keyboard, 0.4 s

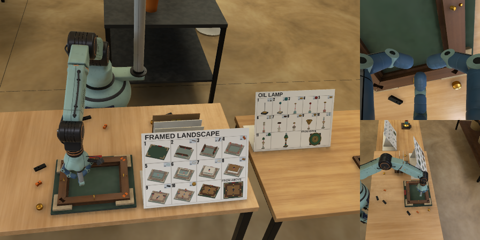R -296 1144 897, 1 100 0, -60 0 -80, 21, tips 0 -19 132, 16 10 133, -16 10 132. Base. Camera 1221, 5 67 74, 100 -8 0

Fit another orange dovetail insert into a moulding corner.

> a108 f10 w18 e1 x1 thumb 0 1 0 index 0 -1 0 middle 0 -1 0
